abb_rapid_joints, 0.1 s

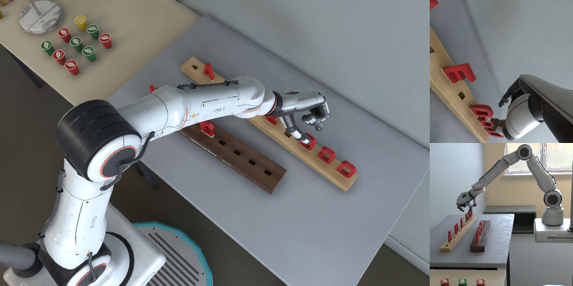R joints 5 25 106 -98 32 51, 722 -202 131, 3 -65 -76, 100 -2 5, 18, tips 21 39 177, 22 95 178, 9 62 105, -14 57 94, -30 55 84. Torso joints 530. Base. Camera 193 -308 1035, 31 30 -90, 66 -75 -2
MoveAbsJ [5.4,24.7,105.8,-98.4,32.2,51.4], vmax, fine, tool0;
g_MoveTo 17.9;
Set_thumb [21.1,39.1,176.6];
Set_index [21.7,94.8,177.9];
Set_middle [9.3,61.9,105.2];
Set_ring [-14.3,57.1,94.1];
Set_little [-30.3,55.2,84.1];
Set_torso [530.0];
Set_base [0.0,0.0,0.0];

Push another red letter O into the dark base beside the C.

MoveAbsJ [5.4,25.1,105.7,-99.0,32.3,52.1], vmax, fine, tool0;
g_MoveTo 13.2;
Set_thumb [21.1,44.1,176.6];
Set_index [21.7,90.8,177.9];
Set_middle [9.3,61.5,105.0];
Set_ring [-14.4,57.1,94.0];
Set_little [-29.9,55.1,84.1];
Set_base [0.1,-0.1,0.0];
